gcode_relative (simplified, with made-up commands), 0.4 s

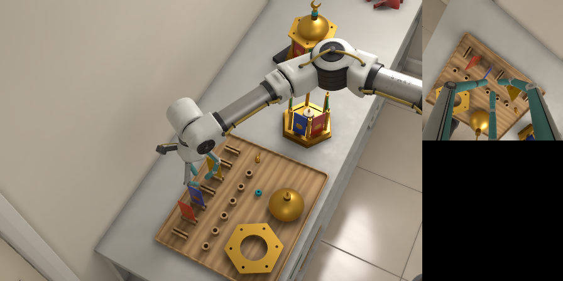R 683 -67 1005, -1 0 -100, 1 -100 0, 28, tips 0 -20 199, 17 11 200, -17 10 199. Base. Camera 268 535 2274, 28 -48 -83, -91 -40 -8

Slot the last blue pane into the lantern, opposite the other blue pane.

G91 G1 X3.9 Y10.7 Z-28.3 A0.1 B-0.2 C-2.8 S27.8
